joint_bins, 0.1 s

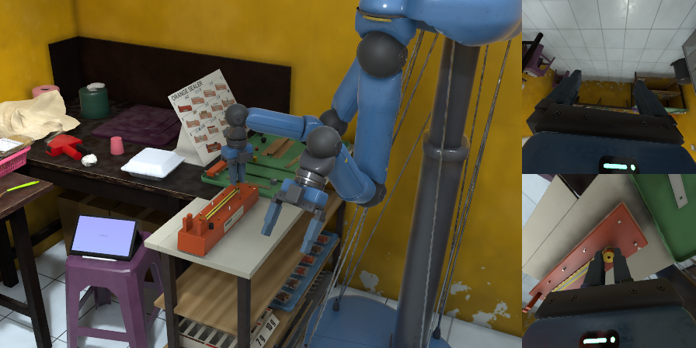R joints -26 19 86 0 -105 -114, 504 -10 108, 0 0 -100, -65 -76 0, 19. L joints 66 -7 145 0 -104 0, 227 544 278, 23 52 -82, -91 41 0, 94. Torso joints 701. Base. Camera 44 1523 932, 21 -87 -45, -97 -25 2

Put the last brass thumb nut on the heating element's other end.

128 128 127 128 129 128 0 128 128 128 128 128 128 255 128 128 128 128
